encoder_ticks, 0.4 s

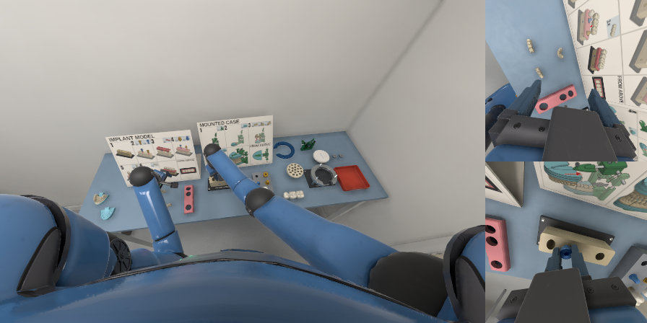R joints -41 41 44 0 -86 3, 520 163 936, 0 0 -100, 61 -79 0, 22. L joints 30 -4 122 0 -99 45, 415 407 1011, 30 17 -94, 93 -29 24, 94. Torso joints 803. Base. Camera 101 4 1717, 56 4 -83, 6 -100 0
1585,2519,2553,2049,1070,2085,22,2387,2006,3437,2050,927,2559,94,803,0,0,2048

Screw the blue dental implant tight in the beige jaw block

1585,2524,2542,2048,1078,2671,0,2387,2007,3436,2050,927,2559,94,803,0,0,2048
